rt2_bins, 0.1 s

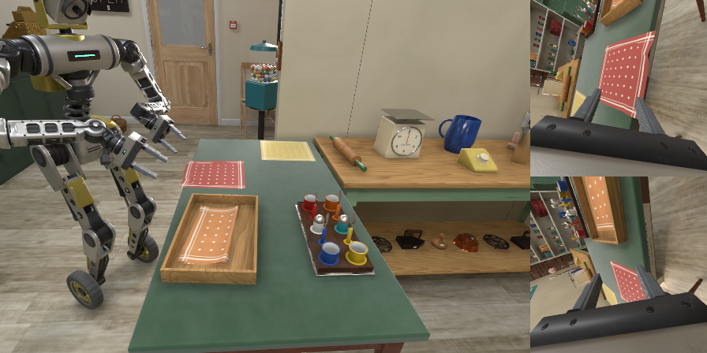R 502 -93 122, 70 43 -57, -49 -29 -82, 61. L 375 140 96, 85 7 -53, -49 -29 -82, 60. Base. Camera 1179 -694 543, -39 80 -46, 89 46 4

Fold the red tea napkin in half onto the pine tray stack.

0 126 131 124 128 128 128 114 127 130 125 128 128 128 116 128 128 128
